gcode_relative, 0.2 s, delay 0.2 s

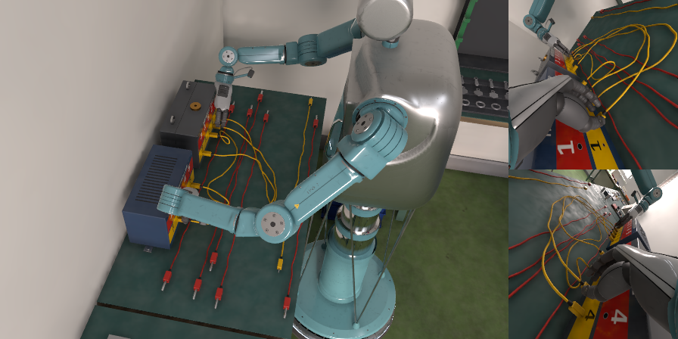R 515 -210 846, 12 0 -99, -5 100 0, 19, tips 15 30 124, 23 64 125, 6 64 125. L 516 216 842, 12 0 -99, 3 100 0, 19, tips 15 -30 124, 24 -64 125, 6 -64 125. Base. Camera 181 1093 2048, 11 -67 -73, -98 -19 3

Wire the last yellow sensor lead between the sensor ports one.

T1 G91 G1 X-29.0 Y-18.1 Z11.2 A-0.3 B-0.1 C-8.2 S19.1
T2 G91 G1 X-24.3 Y10.6 Z13.5 A-0.4 B-1.1 C8.3 S19.3
